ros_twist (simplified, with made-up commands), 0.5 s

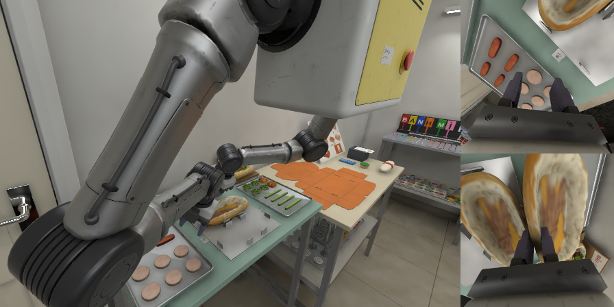R 357 17 89, 40 0 -92, 92 1 40, 18. L 251 184 88, 28 7 -96, -83 -48 -28, 51. Camera -201 462 514, 69 -63 -35, -66 -75 4

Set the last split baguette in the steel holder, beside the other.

right_twist: {linear: {x: -0.131, y: -0.007, z: 0.000}, angular: {x: 0.00, y: 0.00, z: 0.00}}
right_gripper: {position: 0.015}
left_twist: {linear: {x: 0.004, y: 0.151, z: -0.002}, angular: {x: -0.14, y: 0.14, z: 0.67}}
left_gripper: {position: 0.051}
